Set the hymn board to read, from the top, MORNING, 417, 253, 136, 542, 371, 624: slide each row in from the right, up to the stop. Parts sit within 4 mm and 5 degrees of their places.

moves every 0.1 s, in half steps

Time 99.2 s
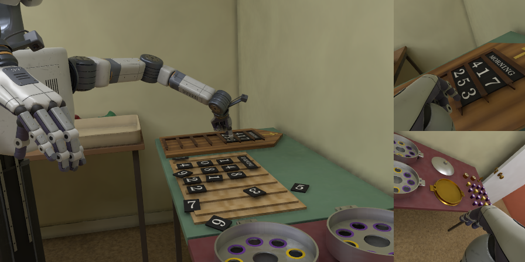C515 R442542386500600500590500457096t515488623i521606624m504606625r487607622l472604602e354540378 L529607639523596515519510402037t515489624i515417626m506456574r490460566l478461559e451531634

L479500359487498520500e546498467
L478502356486498522500e551500458
L480500357487498520500e551504454
L479508364487498520500e552510450
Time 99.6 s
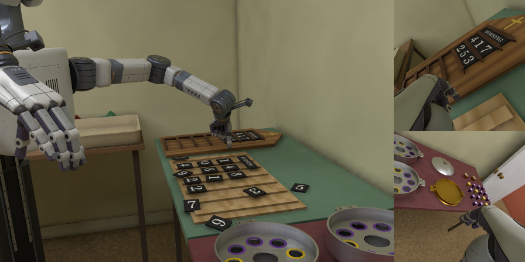C515 R442542386500600500590500457096t515488623i521606624m504606625r487607622l472604602e354540378 L524607611510599506519504402038t515490624i515417626m506456574r490460566l478461559e460532627

L482514377488498519500e548510449
L486522408492500514500e541512454
L490528444494500508500
L495524473
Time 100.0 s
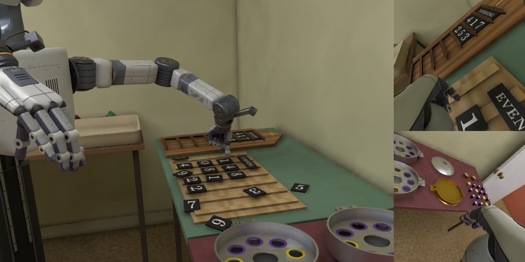C515 R442542386500600500590500457096t515488623i521606624m504606625r487607622l472604602e354540378 L520611592501600501520501402038t515490624i515417626m506456574r490460566l478461559e468534618

hold
hold
hold
hold
L500516500500500503500t500495500i500504500
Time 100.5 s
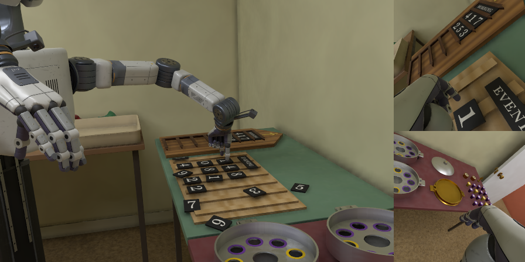C515 R442542386500600500590500457096t515488623i521606624m504606625r487607622l472604602e354540378 L520612590500600500520500402038t515490624i515417626m506456574r490460566l478461559e469535617

L498530499
L498528499t500495500i500505500
L500512500t500496500i500505500
Lt500496500i500506500
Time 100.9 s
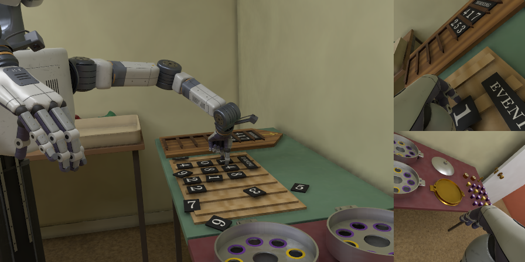C515 R442542386500600500590500457096t515488623i521606624m504606625r487607622l472604602e354540378 L520616590499600500520500402029t515484624i515423626m506456574r490460566l478461559e469536616

Lt500496500i500507500
Lt500499500i500503499
L500498500t500495499i501506498m500500499r500500499l501500499
L500486503t500493499i501507499m500500497r500500497l501500497
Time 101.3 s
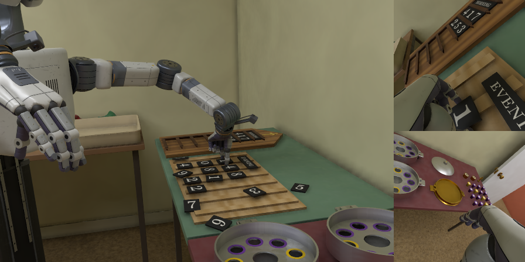C515 R442542386500600500590500457096t515488623i521606624m504606625r487607622l472604602e354540378 L520616590499600500520500402028t515484624i515426625m506456574r490460566l478461559e469536616

L500470510t501492499i501507499
L500458536m500500497r500500497
L499454566m500500497r500500497l500500498
L497466597m500500497l500500498
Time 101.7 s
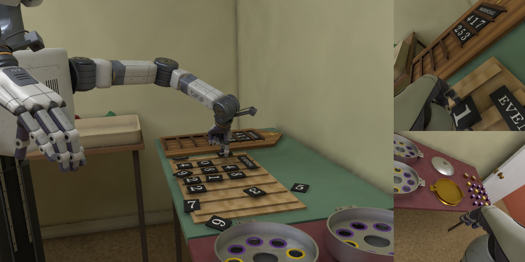C515 R442542386500600500590500457096t515488623i521606624m504606625r487607622l472604602e354540378 L520609597499600500520500402027t515483624i515426625m506456570r490460562l479460556e466534621

L498482616t500492499m500500497r500500497l500499498
L498496628
L498500628m500500497r500499498l500499498
L497506620501500498500
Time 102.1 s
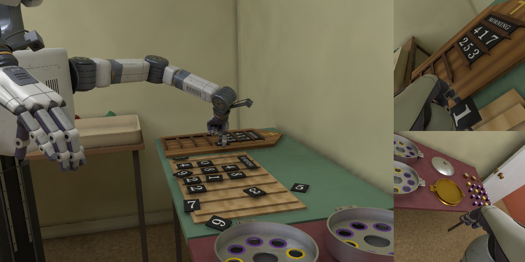C515 R442542386500600500590500457096t515488623i521606624m504606625r487607622l472604602e354540378 L520607621499600500520500402027t515483624i515426625m506456567r490460559l478459553e455532631

L496512609
L497524582m500499499r500499499
L500534558
L501534528
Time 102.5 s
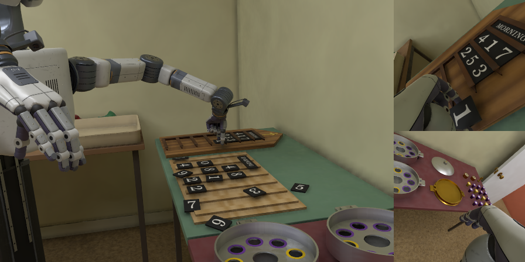C515 R442542386500600500590500457096t515488623i521606624m504606625r487607622l472604602e354540378 L519611638499600500520500402027t515483624i515426625m506455565r490459558l478459553e451531634

L500526513
L500514500
L500506500
hold
